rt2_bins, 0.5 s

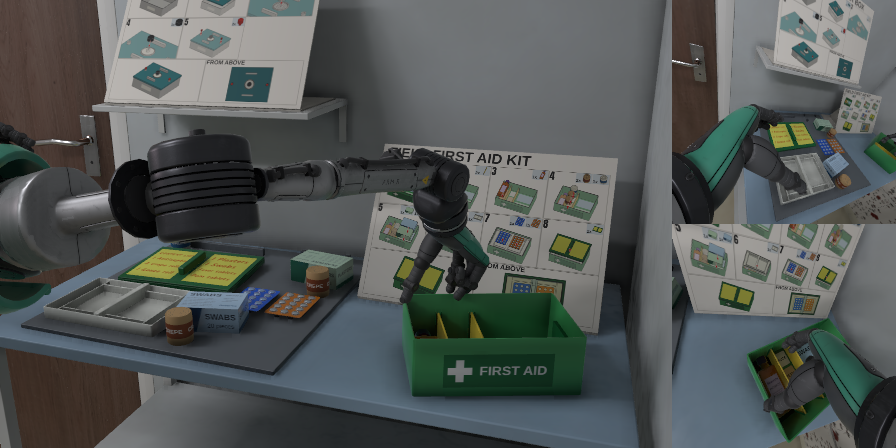R 337 -697 116, 7 32 -95, 72 -67 -18, 88, tips 15 -5 124, 24 98 125, 6 98 125, -10 40 66, -21 40 59. L 438 34 289, -10 -83 -55, -98 17 -7, 96, tips 15 12 123, 21 -106 124, 4 -106 125, -13 -107 122, -28 -104 102. Base. Camera -598 -711 507, 94 16 -29, 16 -99 -1

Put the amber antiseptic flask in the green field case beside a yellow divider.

0 122 129 128 108 134 197 22 128 128 128 128 128 128 128 128 128 128 128 128 128 127 129 128 128 128 128 128 128 0 128 128 128 128 128 128 128 128 128 128 128 128 128 128 128 128 128 128
